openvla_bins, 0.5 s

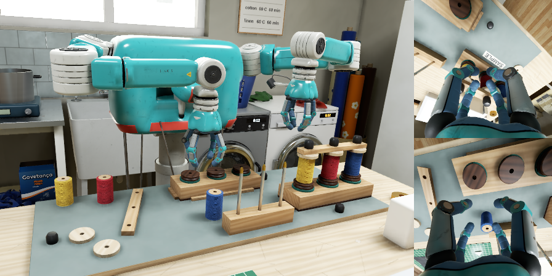R -11 51 843, -6 96 29, 86 20 -48, 54, tips 0 -34 123, 34 0 123, 0 34 123, -34 0 123. L 249 -35 923, -5 96 29, -25 -29 92, 22, tips 0 18 123, 18 0 123, 0 -18 123, -18 0 123. Base. Camera 422, 5 -96 -28

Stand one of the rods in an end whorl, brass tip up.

174 110 54 128 128 128 38 128 137 127 118 128 126 128 119 126 138 128 126 128 128 128 128 128 128 44 128 128 128 128 128 128 128 128 128 128 128 128 128 128 128
